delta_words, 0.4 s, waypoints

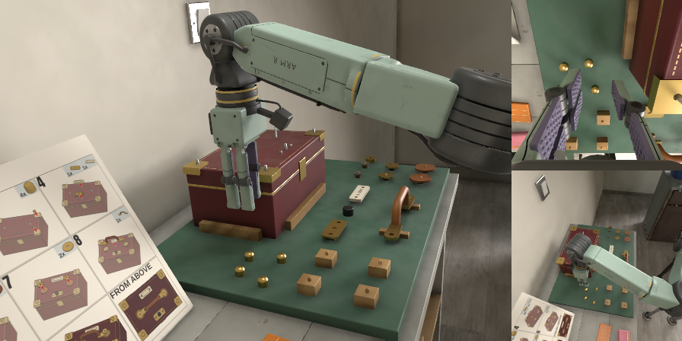R -38 288 698, 0 100 0, 45 -1 89, 35. Camera 1223, -3 34 94, 100 8 0

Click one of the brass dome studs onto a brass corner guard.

R left 5 down 63 near 12 ccw 3
